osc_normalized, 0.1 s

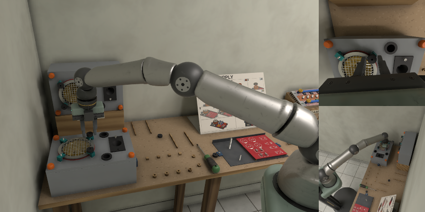R 774 -60 159, 5 -2 -100, -79 -61 -3, 30. Base. Camera 295 597 670, 26 -85 -45, -95 -31 4

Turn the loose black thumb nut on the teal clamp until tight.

[0.001, -0.005, -0.001, -0.014, 0.012, 0.317, 0.45, 0.000, 0.000, 0.000]
